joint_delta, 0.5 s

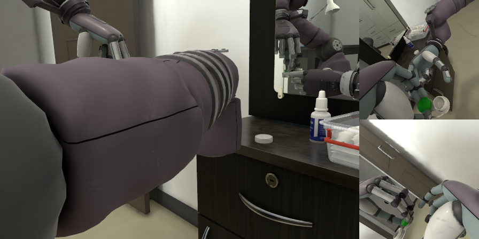R joints 85 72 89 102 -2 46 1, 547 -238 698, -18 98 0, 98 18 0, 53, tips 15 -6 140, 15 89 140, 6 35 80, -9 32 71, -23 32 62. L joints 1 52 60 95 -58 45 7, 554 -194 715, -2 -3 -100, -35 94 -2, 23, tips 15 -23 139, 24 -60 140, 6 -61 140, -9 -37 57, -23 -35 52. Torso joints 181. Camera 92 -680 789, 81 54 -21, 55 -84 -4

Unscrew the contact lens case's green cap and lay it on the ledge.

R497489498554513444497501t500500499i500501500m500500500r500500500l500500500 L500500500500500500500485t500488497i499505499m500506498r500500500l500501500
